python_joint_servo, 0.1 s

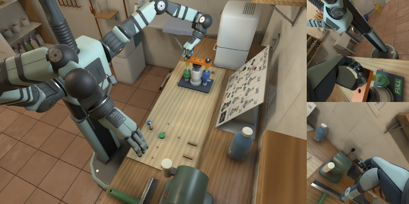R joints 152 28 54 89 67 -23 -32, 538 -187 418, 0 0 -100, 100 0 0, 81, tips 13 -10 103, 18 89 104, 3 90 105, -11 90 102. L joints 141 50 -29 66 -70 -92 -91, 362 487 208, 1 0 -100, 37 93 0, 21, tips 14 -22 104, 21 -56 105, 5 -55 105, -8 -37 47. Torso joints 828. Base. Camera 786 -354 883, -44 50 -75, 81 57 -9
right.servo_j([2.661, 0.488, 0.947, 1.551, 1.173, -0.396, -0.551])
right.gripper.move(0.081)
right.move_thumb(0.013, -0.010, 0.103)
right.move_index(0.018, 0.089, 0.104)
right.move_middle(0.003, 0.090, 0.105)
right.move_ring(-0.011, 0.090, 0.102)
left.servo_j([2.466, 0.865, -0.500, 1.154, -1.230, -1.603, -1.590])
left.gripper.move(0.021)
left.move_thumb(0.014, -0.022, 0.104)
left.move_index(0.021, -0.056, 0.105)
left.move_middle(0.005, -0.055, 0.105)
left.move_ring(-0.008, -0.037, 0.047)
torso.move(0.828)
base.move(0.000, 0.000, 0.000)

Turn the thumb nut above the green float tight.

right.servo_j([2.662, 0.485, 0.947, 1.546, 1.175, -0.400, -0.553])
left.servo_j([2.367, 0.755, -0.462, 1.134, -1.219, -1.765, -1.959])
left.gripper.move(0.006)
left.move_thumb(0.015, -0.045, 0.095)
left.move_index(0.018, -0.042, 0.100)
left.move_middle(0.005, -0.044, 0.100)
torso.move(0.827)
base.move(0.000, 0.000, 0.001)
